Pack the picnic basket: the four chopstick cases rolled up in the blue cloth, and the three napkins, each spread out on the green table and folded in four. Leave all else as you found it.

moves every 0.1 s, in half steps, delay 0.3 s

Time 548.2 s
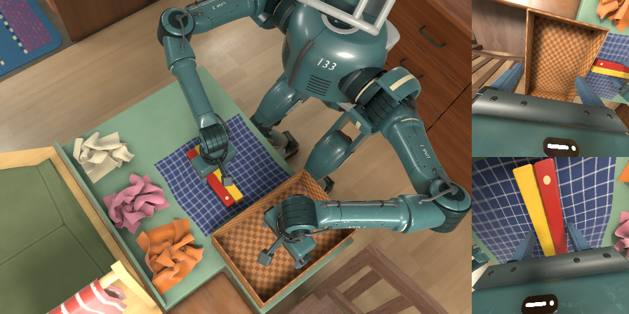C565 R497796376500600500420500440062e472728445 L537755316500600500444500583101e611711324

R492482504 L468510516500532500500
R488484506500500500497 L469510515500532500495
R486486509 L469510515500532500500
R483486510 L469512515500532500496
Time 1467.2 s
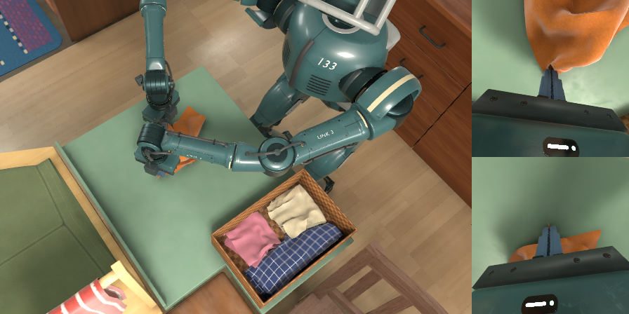C565 R460803418500600500555500584002e458730491 L459802377500600500592500461002e534748367

R498454499 L509456494500488500500
R497450500 L511452495500486500500
R496448499 L515450493500484500500
R498446496 L518448493501480498500
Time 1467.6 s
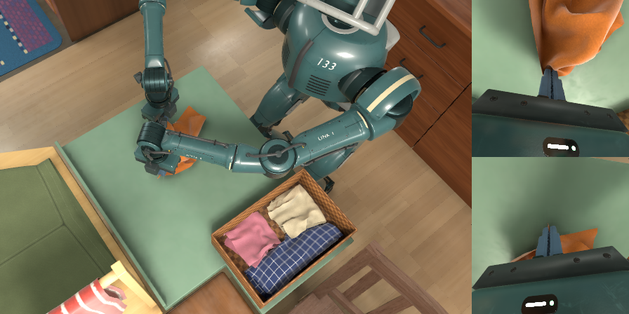C565 R459798418500600500555500584002e458728491 L460798377500600500594500465002e534746365

R498450496 L519452491501478498500
R498452496501502498500 L522452491500476500500
R499454494501504498500 L524454491500472500500
R498456493500506500500e502488497 L527454490500470500500e516478475
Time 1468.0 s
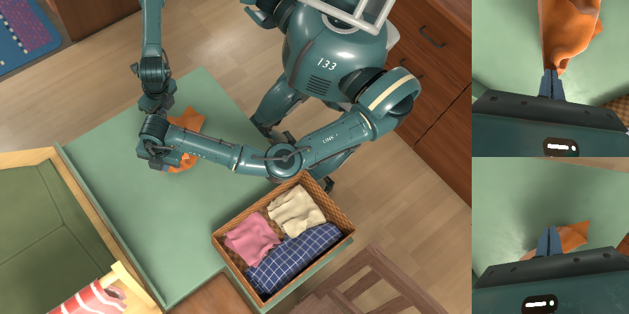C565 R459787417500600500555500584002e459724492 L463787376500600500597500476002e536742360

R498456493500506500500e505478496 L529456491501468498500e515478473
R496456495500506500500e508472493 L529458491500468497500e515480476
R498454493500506500500 L526456492498470499500e518472479
R496454495500506500500 L525454493498470499500e520462480
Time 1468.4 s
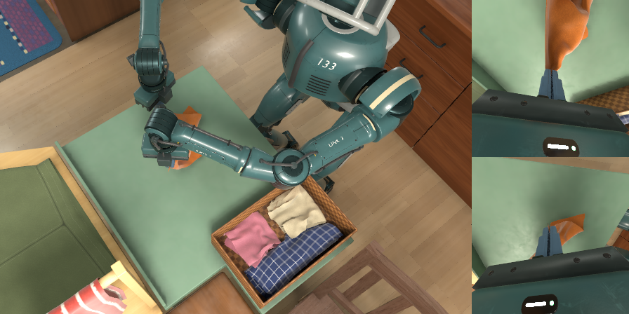C565 R459777416501600500557499582002e460721491 L469777374499600500600501496002e540738354

R496454495502506501500 L525452493501472498500e517458483
R496452495502504501500 L522452494501474498500e517456487
R496450495500504500500 L521452495498476499500e516452492
R495450496500506500500 L520452497498476499500e514452495
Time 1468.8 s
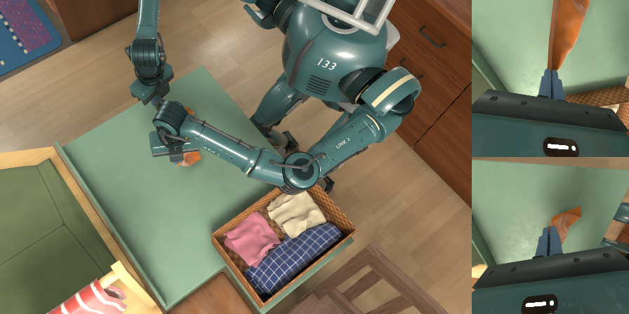C565 R458767415501600500560500580002e461715490 L474767373499600500598500519002e543732349

R495450496500506500500 L520450497500476497500e516450499
R494450495500506500500 L518450496500478497500e516450502
R492450497500506500500 L517450497498480499500e513458502
R492450497 L517450497498480499500e515458503
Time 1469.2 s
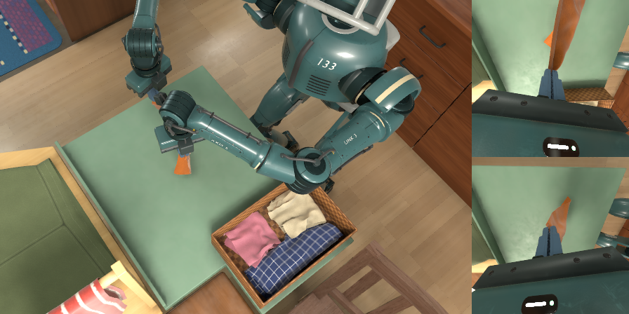C565 R458756413500600500563500577002e463711488 L479756373499600501593500537002e547722347

R495454496502504501500 L517456497498482499500e516458505
R494460498502504501500 L512462497498484499500e512466507
R494472501502504501500 L507474498498490499500
R494484501 L504484498500494497500
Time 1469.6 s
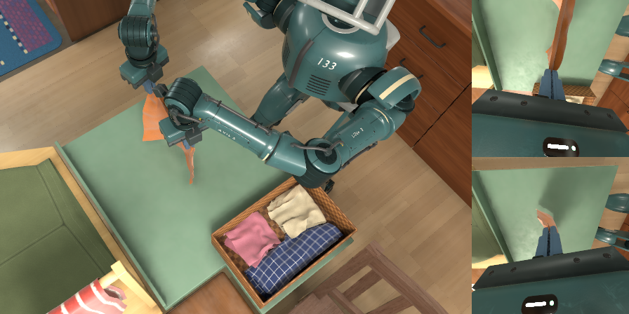C565 R457745412501600500566500575002e465706485 L483745373500600501586500550002e550712348

R496492502
L502498497
hold
L501502496
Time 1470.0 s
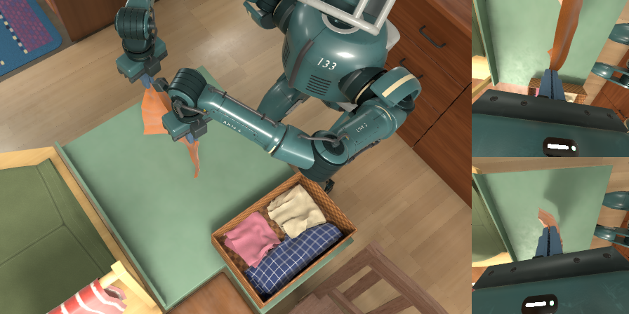C565 R456739411500600501568499573002e466703483 L484739374500600501582500557002e552707349

hold
hold
hold
hold
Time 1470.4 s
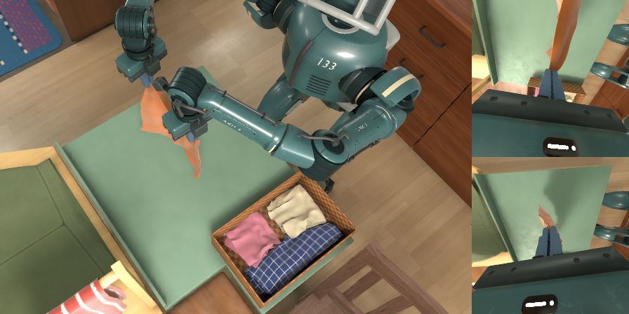C565 R456738411500600501568499573002e466703483 L485738374500600501582499558002e552707349

hold
hold
hold
hold
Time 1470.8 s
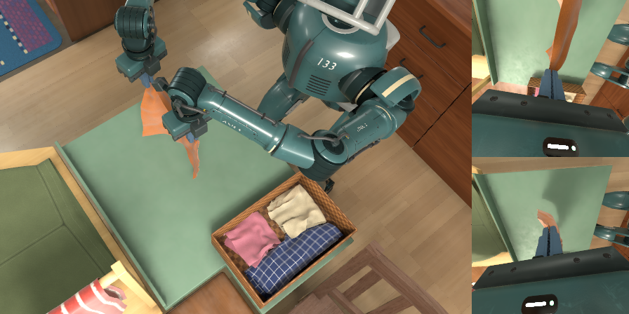C565 R456738411500600501568499573002e466703483 L485738374500600501582499558002e552707349

hold
R494502498 L498502493497500500500
R489502495499500502500 L493502490
R482502487498498503500 L483502483496500502500
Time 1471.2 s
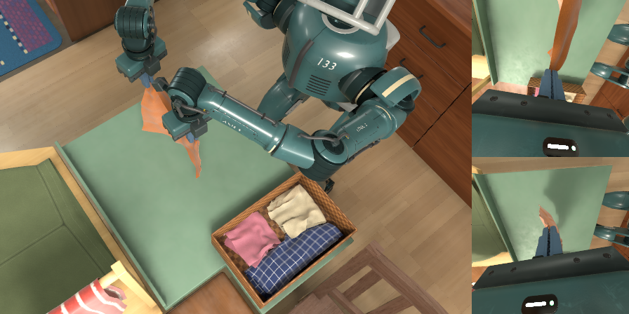C565 R456738411500600501568499573002e466703483 L485738374500600501582499558002e552707349

R475502479496496505500 L475504479495500504500
R469504475497496508500 L469504475494500505500
R466506472496498509500 L464506471492500507500
R464510471494498508500 L462508470494500508500
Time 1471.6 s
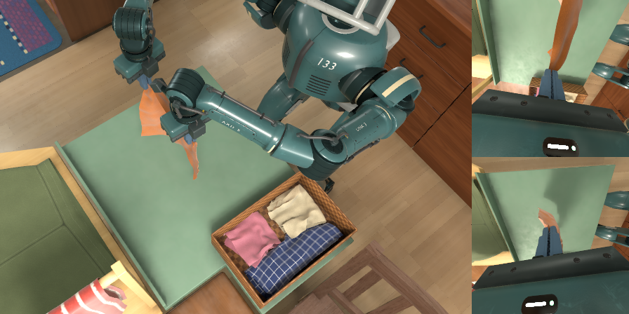C565 R455738410500600499567501574002e466703481 L483738372499600500582501558002e551707350

R463512473494498508500 L464510471494500508500
R465518474493500510500 L466516472491500508500
R469524478493500510500 L468524476491500508500
R478532486495500506500 L477532483495500506500
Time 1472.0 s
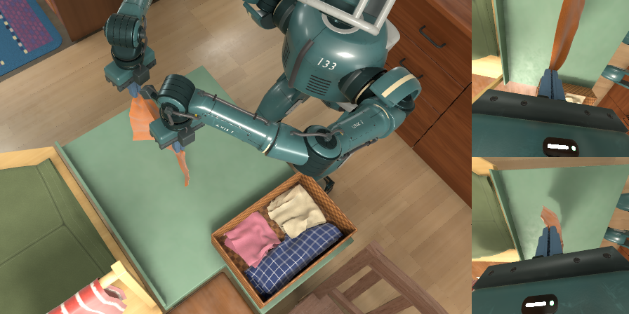C565 R448739404495600496565506575002e466704477 L476739367494600497581507558002e548708352

R488538493496500505500 L489538492496500505500e504512488
R499542502 L500542500e509512482
R507542508 L510542507e511514478
R511542508 L514542508
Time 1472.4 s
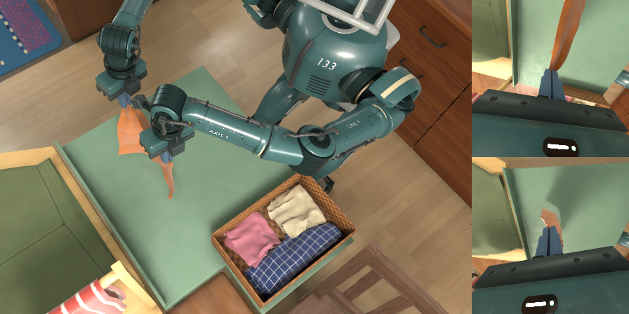C565 R442744399489599492565513575002e466707474 L470744362489599492581514557002e546711353

R515540511 L516542509
R518538513 L518540513
R520538517 L519536514
R523536517 L523534517
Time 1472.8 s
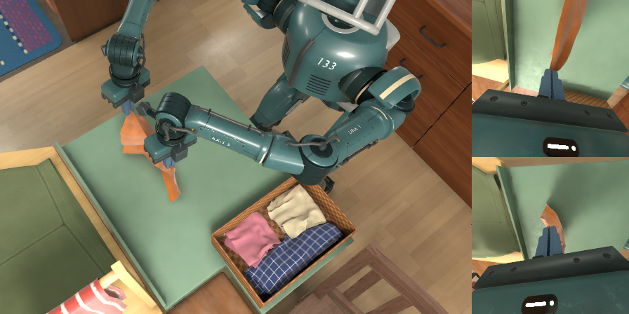C565 R443753400488599491565515575002e464710478 L471753363487599491581516557002e548714349

R523532517499500502500 L524534518500502500500
R524530518 L527532517499500502500
R527530520 L529530518
R527530520 L527530520500500500500e512504487
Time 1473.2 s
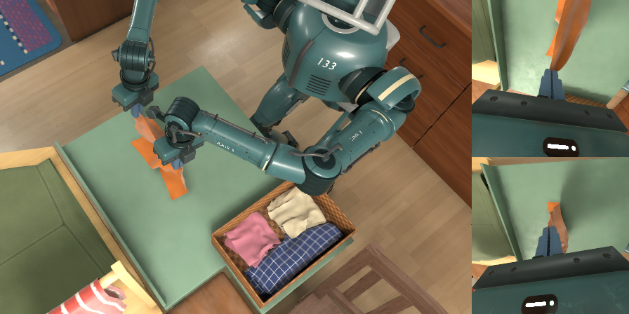C565 R447762403488599491565515575002e462713482 L475761366488599491581516557002e551717345

R526530522 L527530520
R527530520500500500500 L527530520
R527532520 L527530520
R527530520 L527530520
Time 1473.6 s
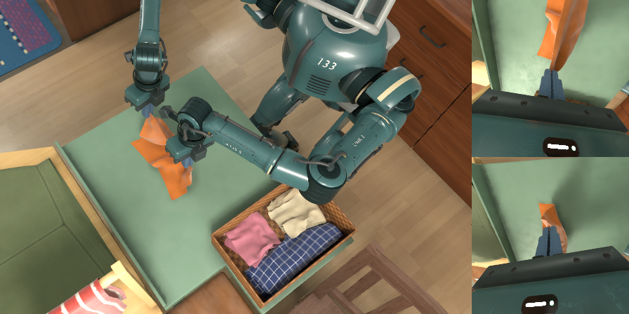C565 R453768407487599490564516575002e461715487 L480768370487599490581517557002e554720341

R527528520 L527530520
R527528520 L527528520
R526528522e501502516 L529528518
R529528521 L530528520
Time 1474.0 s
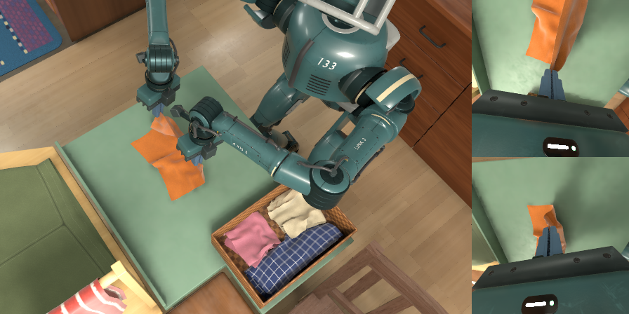C565 R459775411487599490564516575002e460718492 L486775375486599490581517557002e556722339

R529526521 L531528522
R529528521 L529526521e506502495
R529528521 L529526521
R531526522 L529526521
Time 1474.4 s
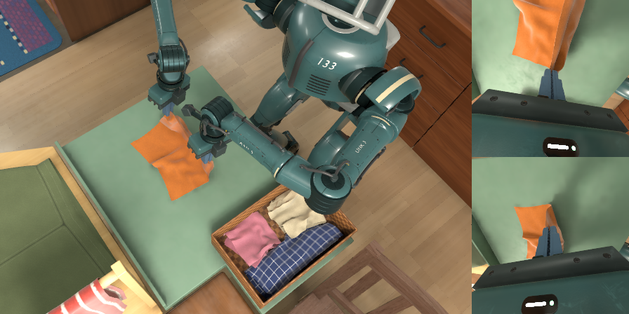C565 R465781416487599490564516575002e460719495 L492781379486599490581517557002e557724337

R528526523 L529528521
R529528521 L529528521
R529526521 L532526521
R531526522 L531526522
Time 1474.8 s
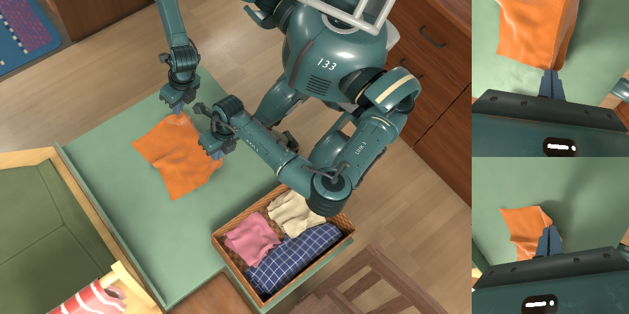C565 R471787421487599490564516575002e460721498 L498787384486599490581517557002e558725336

R531524522 L531524522
R532522524e501502506 L532524524
R532520524 L532520524
R532520524 L532520524
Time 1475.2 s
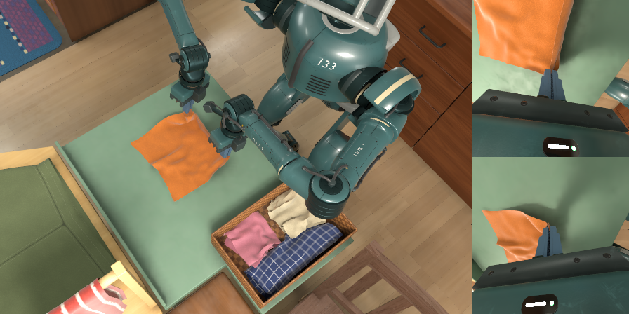C565 R477793425487599490565516575002e460724500 L505793389486599490581517557002e558728336

R532518524 L532518524
R531516522 L531514522
R527512520 L529512518
R518508513 L518508513e496500502
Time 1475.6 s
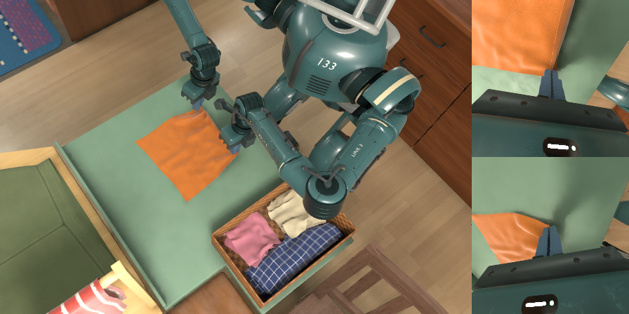C565 R484798431486599490564516575002e460725502 L511797394486599490581517557002e557730336

R511504508 L511506508e497496500
hold
R502502501
hold
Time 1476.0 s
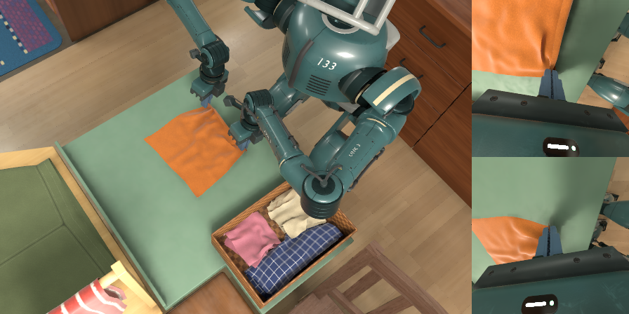C565 R490800435487599490565516575002e460727502 L517800398486599490581517557002e555731337

hold
R500498500500500500510 L500500500500500500510
R500498500500500500504 L500500500500500500505
R500498500500500500506 L500498500500500500508
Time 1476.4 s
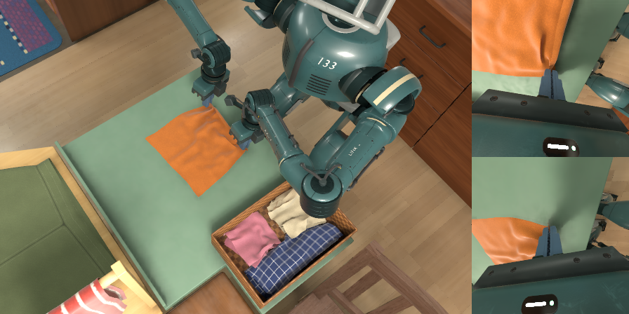C565 R490801435487599490565516575002e460727502 L518801399486599490581517557002e555731337

hold
R500498500499500502514 L500498500500500500508
hold
R500498500500500500503 L500498500500500500503
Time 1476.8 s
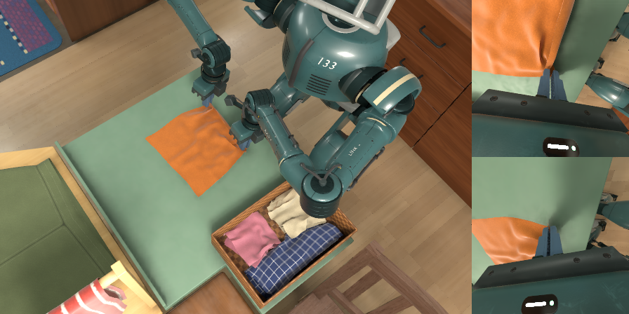C565 R490800435487599490565516575003e460727502 L518800399486599490581517557009e555731337

hold
hold
hold
hold
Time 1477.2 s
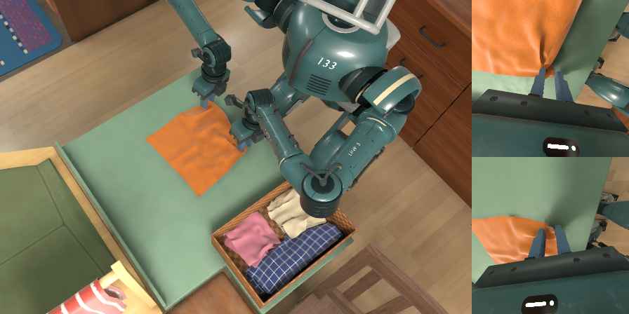C565 R490800435486599490564517575020e460726503 L518800399486599490581517557020e555731337

R499496502 L502496501
R499492502498500499500 L503492500
R500484503 L503484500502500501500
R499478504497498498503 L504478498503500502503
R497472508495498496500 L508474493505502504500
R492472511494498495503 L510472490506502505500
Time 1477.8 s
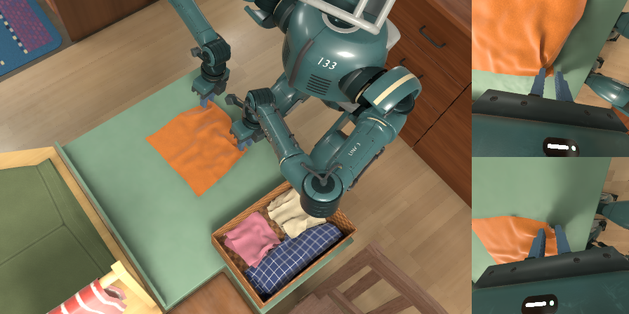C565 R490799435487599489565517575020e460726504 L518799399486599490581517557020e555730337

R488476516495498494500 L512476484508502506500
R484482518496500492500 L514482478508502506500
R483488517498500493500 L512488477508502506500
R485494514498500496500 L511492481508500506500
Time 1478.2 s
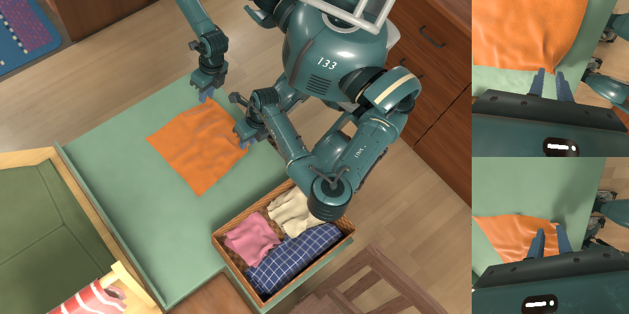C565 R489794437489598486564518575024e462725511 L520794397484598494581517557023e560728334

R490498510500500497500 L508498486505500504500
R492498507500500497500 L504500491
hold
L501500498500500500500
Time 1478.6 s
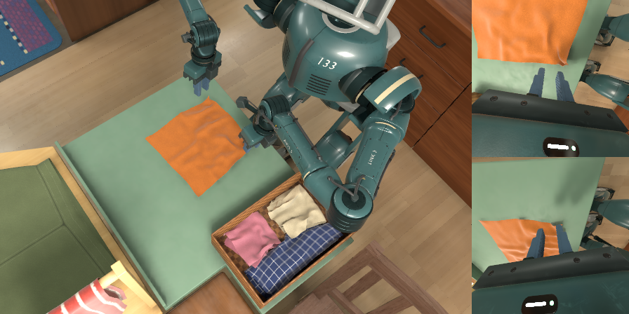C565 R486791441494598483564516575024e465727520 L522791393479598500580518557023e570729328

hold
hold
R503502500500500500497 L499502502500500500497
R505504496502500501500 L497504508498500499488
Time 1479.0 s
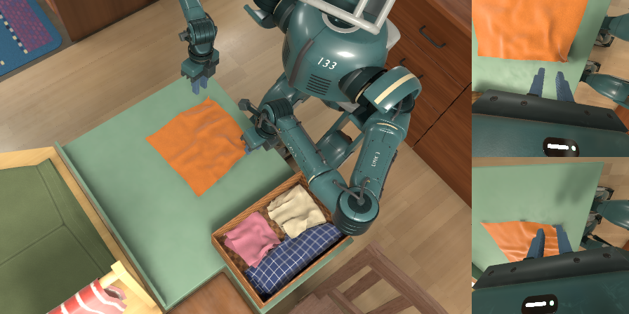C565 R485791442495598483565516575024e466727522 L523791392478598501580518557023e572729327

R508506493504500501500 L495506514
R512510491506500499500 L491510518498500496487
R514516488507500500500 L490516520495498494500
R515520486507500500479e485490457 L491520523494498491500
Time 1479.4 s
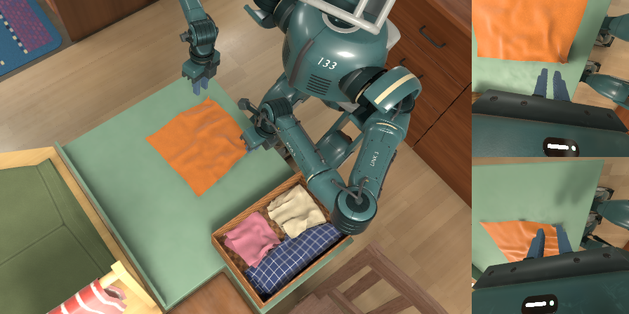C565 R486791441495599484565515575024e466727521 L523791393479598500581518557011e571729327

R514524488507502500500 L489522522494500491500
R513524489508502503500 L490524520497500490500e464504526
R512524491506500502500 L494524515498498489500
R509524494504500501500 L496522512498498489500
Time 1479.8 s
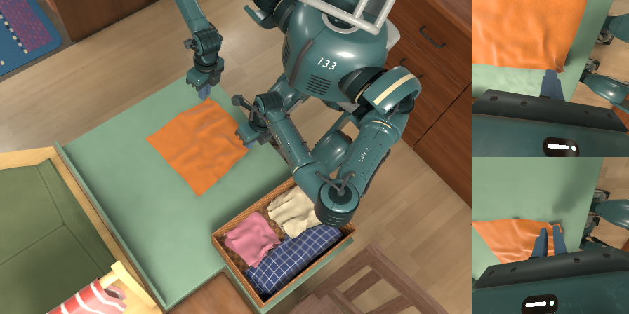C565 R489795438495599489565512575007e463726513 L520795397484599497581515557000e563730332

R505518496504500501500 L497516508
R504512498 L498510503501500496500
hold
hold
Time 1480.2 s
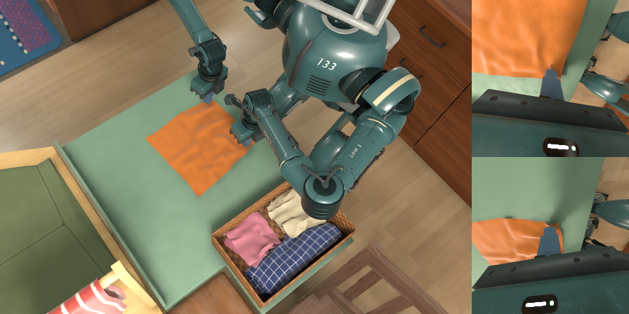C565 R491800437493600494565509575000e460726505 L519800400492600495581510557000e556732337

hold
R500502500 L500502500
R498504499 L500506500
R498506499 L500508500
R500508500 L500508500
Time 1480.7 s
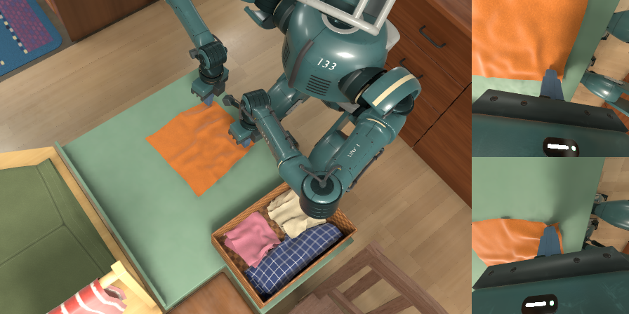C565 R491801437493600495565508575000e460727503 L519801401493600495582508557000e555733337

R500508500 L500508500
R500508500 L499508502
R500506500 L500508500
L500506500
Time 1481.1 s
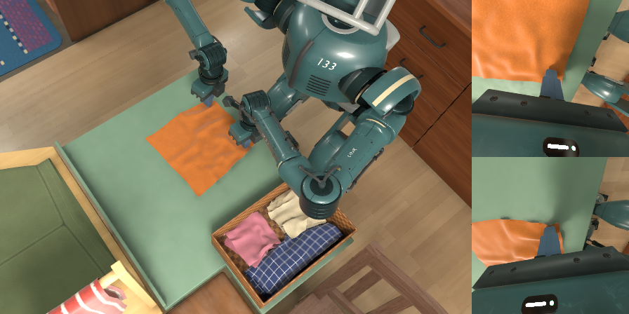C565 R491802437493600495565509575000e460728503 L519802400493600495581508557000e555733337

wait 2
R499504502 L503506500
R498504506 L506504499
R500502510 L510504497
R499502512 L512504497
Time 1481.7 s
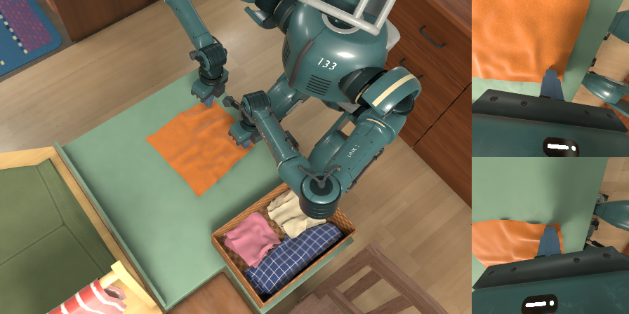C565 R491803437493600495565509575000e460728503 L519802401493600495581509557000e555734337

R499502512 L512502497
R500502510 L511504498
R500504510 L510504497
R499502512 L511504498
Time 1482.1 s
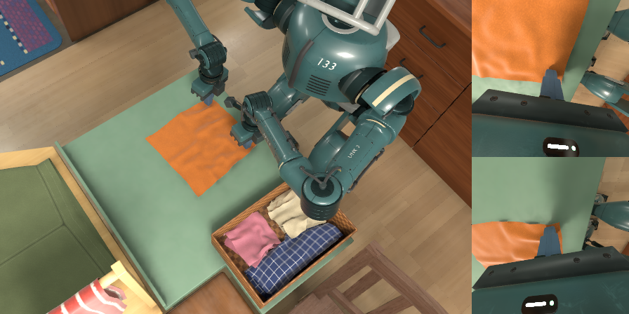C565 R491803438493600494565509575000e460728505 L520802400493600495581509557000e556734336

L510504497
R499502504
hold
hold
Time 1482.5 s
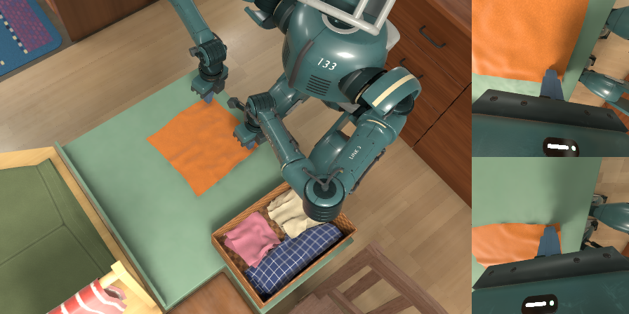C565 R491803440493600494565509575000e461728507 L522802400493600495581509557000e557734336

R499498502 L503498500498500499500
R499492502 L501492498
R498478499 L498478499
R495468494502500501510 L494468495498500499510
R485468487501502498508 L488468486500498497508
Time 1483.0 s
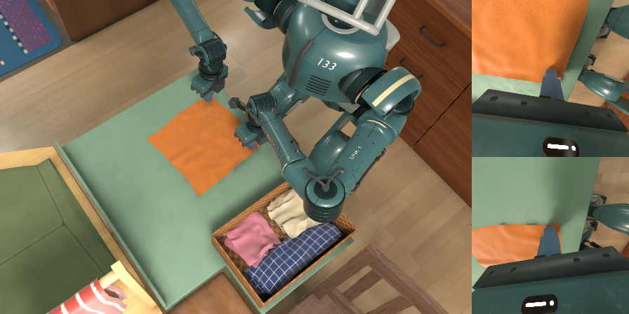C565 R491803441493600494565509575000e461729508 L523802400493600495581509557000e557733335

R474474478502504497515 L479474477502494497512
R466480475504506495500 L476480472505492496500
R464486471504506495513 L472486470504492495515
R461492469504506495500 L471492469502494497500
